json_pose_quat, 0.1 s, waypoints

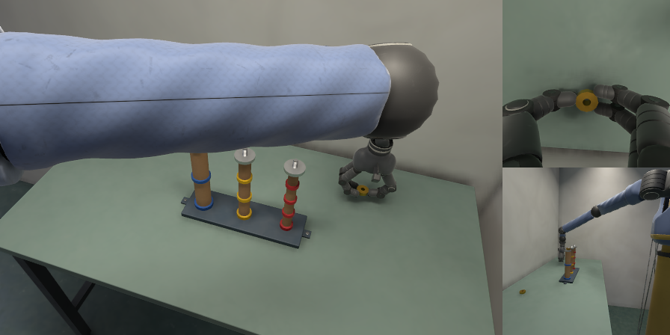R -32 -1103 31, 1 1 -100, 84 54 1, 25, tips 0 -26 158, 15 20 160, -15 23 160. Base. Camera -330 -358 859, 51 -49 -71, -68 -74 2
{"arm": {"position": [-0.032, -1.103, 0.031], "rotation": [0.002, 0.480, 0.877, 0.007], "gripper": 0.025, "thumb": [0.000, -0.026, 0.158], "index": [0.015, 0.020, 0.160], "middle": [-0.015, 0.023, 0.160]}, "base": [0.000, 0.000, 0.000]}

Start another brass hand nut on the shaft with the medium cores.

{"arm": {"position": [-0.021, -1.080, 0.080], "rotation": [0.003, 0.384, 0.923, 0.010], "gripper": 0.010, "thumb": [0.000, -0.020, 0.156], "index": [0.015, 0.017, 0.159], "middle": [-0.015, 0.017, 0.158]}}
